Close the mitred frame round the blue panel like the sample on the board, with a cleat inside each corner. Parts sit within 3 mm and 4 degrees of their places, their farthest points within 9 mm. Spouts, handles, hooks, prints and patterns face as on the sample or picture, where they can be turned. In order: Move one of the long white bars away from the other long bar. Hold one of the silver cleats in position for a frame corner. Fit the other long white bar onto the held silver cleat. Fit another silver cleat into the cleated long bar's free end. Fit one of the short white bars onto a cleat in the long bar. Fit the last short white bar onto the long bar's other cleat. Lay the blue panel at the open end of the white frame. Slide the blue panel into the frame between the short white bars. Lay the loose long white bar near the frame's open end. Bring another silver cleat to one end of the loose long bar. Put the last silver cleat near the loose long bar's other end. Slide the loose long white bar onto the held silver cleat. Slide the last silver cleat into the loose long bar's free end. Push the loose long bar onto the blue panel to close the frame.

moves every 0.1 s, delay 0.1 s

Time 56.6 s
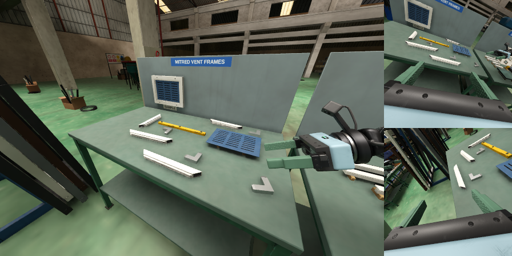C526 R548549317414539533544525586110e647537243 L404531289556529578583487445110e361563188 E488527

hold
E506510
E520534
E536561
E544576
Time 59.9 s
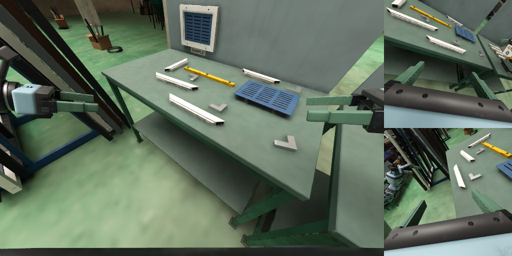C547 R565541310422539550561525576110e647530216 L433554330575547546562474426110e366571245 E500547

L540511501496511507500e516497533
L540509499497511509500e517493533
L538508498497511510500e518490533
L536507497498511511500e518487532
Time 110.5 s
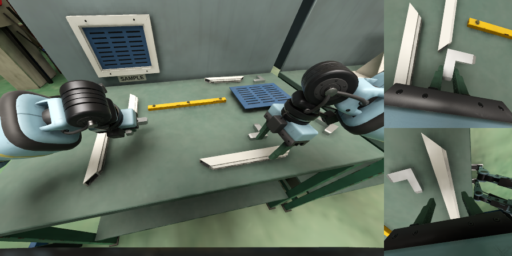C547 R556582310483598498518501402064e629542269 L446583330491587549598500518023e381557276 E500547

R486500497
hold
R500500500
hold
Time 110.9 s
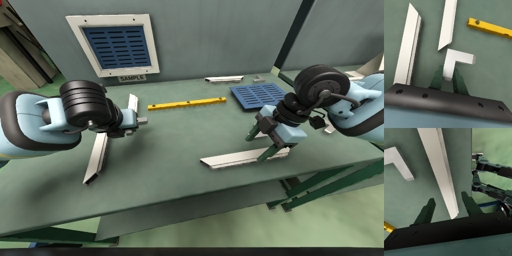C547 R549582308474597496518501402064e628544271 L445583330491587549598500518023e381557276 E500547

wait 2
R500511500
R500523500
R500526500
R500523500
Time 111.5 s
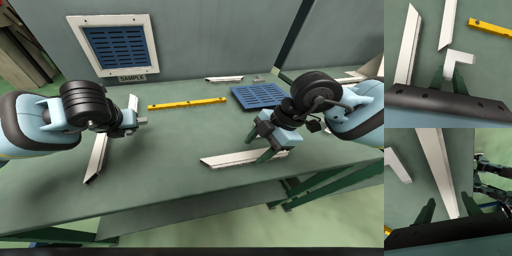C547 R549587308474597496518501402064e628546270 L445583330491587549598500518023e381557276 E500547

R500519500
R500514500
R500507500
R500502500
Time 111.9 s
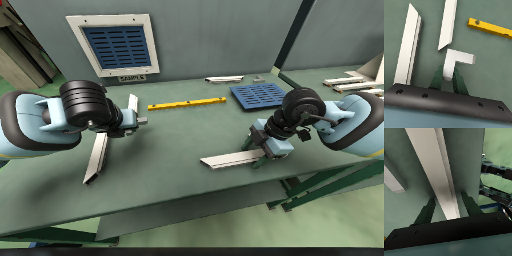C547 R549595308474597496518501402064e628550270 L445583330491587549598500518023e381557276 E500547

hold
R500500500500500501464
hold
hold
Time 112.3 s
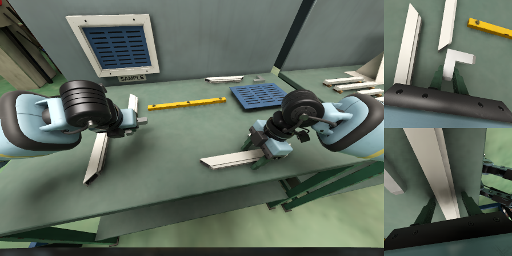C547 R549596308474596496518501402056e628550269 L445583330491587549598500518023e381557276 E500547

hold
hold
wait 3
R500488500e500491502 L489499500
R499476501 L477499500
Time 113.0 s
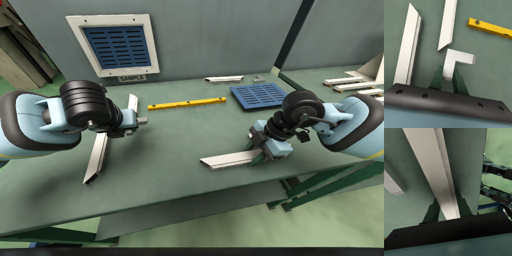C547 R549596308473596496518501402038e628550269 L445583330491587549598500518023e381557276 E500547

R493468505 L466499499
R486468512 L461499499
R473479524 L465500500
R461491534 L475499500
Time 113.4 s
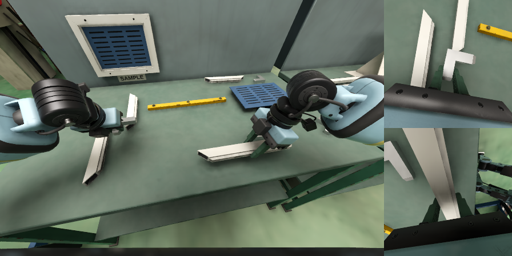C547 R546583311474596496518501402038e625544273 L432582330491587549598500518023e372555266 E500547

R456498539 L487500500
R456499540
R456500540 L500499500
R455499540
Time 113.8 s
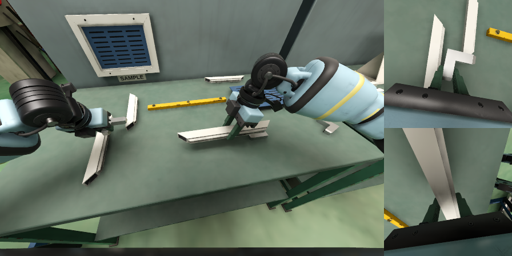C547 R528581326474596495519500402038e607544289 L425583330491587549598500518023e368554260 E500547

R457499538
R460499536
R468499529
R477499521
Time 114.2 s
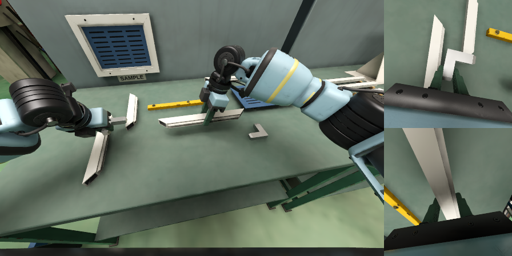C547 R509581343473596495519500402038e584542298 L425582330491587549598500518023e368554260 E500547

R489500511
R497500504
hold
hold
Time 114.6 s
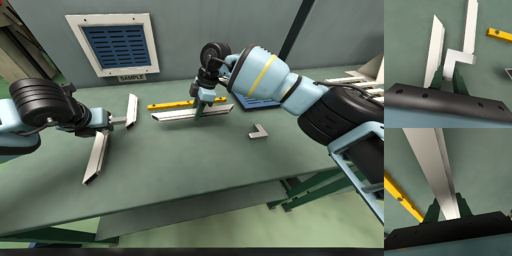C547 R503581348473596495518500402038e574541300 L425582330491587549598500518023e368554260 E500547

R501510500
R502521500
R502525500
R500522501
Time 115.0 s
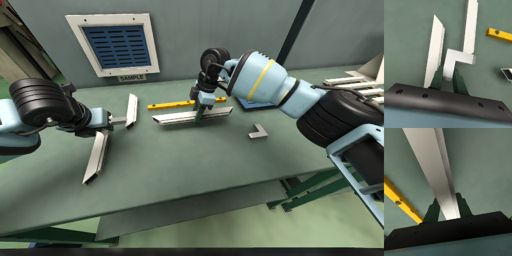C547 R503586349473596495518500402038e575543300 L425582330491587549598500518023e368554260 E500547

R500518500
R500514499500500500516
R500507500
hold
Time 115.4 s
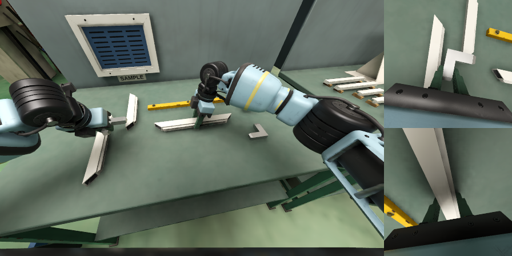C547 R503594349473596495518500402044e575548299 L425582330491587549598500518023e368554260 E500547

hold
hold
hold
R500489500 L511500500
R501477499 L524500501e514503519
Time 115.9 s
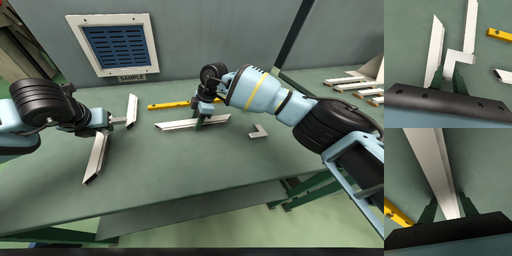C547 R503594349473596495518500402054e575548300 L426582330491587549598500518023e368554261 E500547

R506470498501500499500 L534500501e521503527
R515472496501500496500 L539500500
R533480491502501490500 L535500500
R550490486502501485500 L525500501
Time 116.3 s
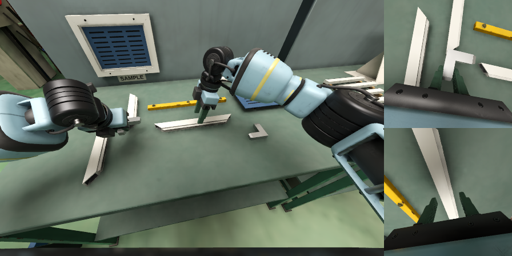C547 R508582347477597497518501402054e577542300 L441583330491587549598500518023e376556271 E500547

R558497484503500483500e537485490 L513500500
R559499483503500483492
R559500483502500482500 L500500500
R559500483502500482500 L500500500
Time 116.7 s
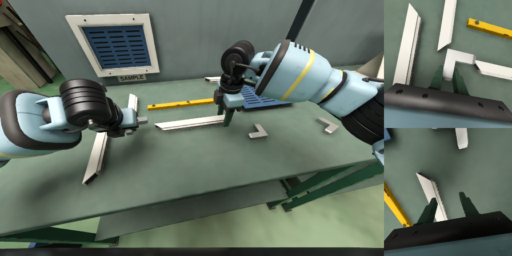C547 R533581340502600502518502402054e592536296 L446583330491587549598500518023e381557276 E500547

R557500484503500483500
R554500485503500484500e526483485
R542500488502500487500e519481487
R530499491501500490500e513486491
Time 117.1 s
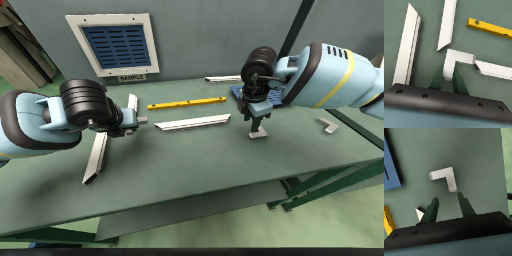C547 R556581334527596507518502402046e605531289 L446583330491587549598500518023e381557276 E500547

R516500495e506493494
hold
hold
hold
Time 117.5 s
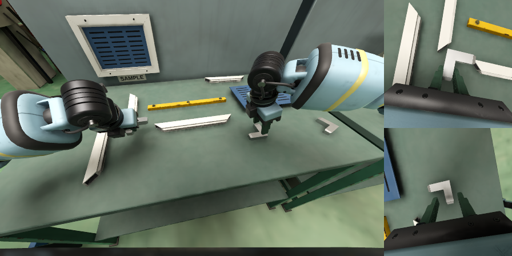C547 R562581332533594507518501402046e609527286 L446583330491587549598500518023e381557276 E500547

R499512501
R499523501499500499500
R499527500
R499524500
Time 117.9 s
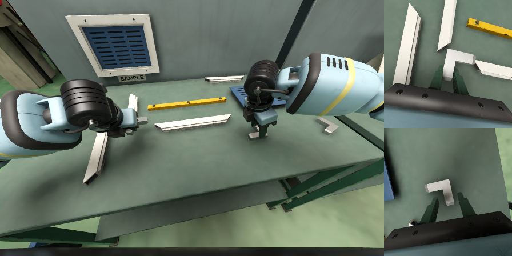C547 R562588332533594506518500402046e609530287 L446583330491587549598500518023e381557276 E500547

R500519500
R500513500
R500507500
hold
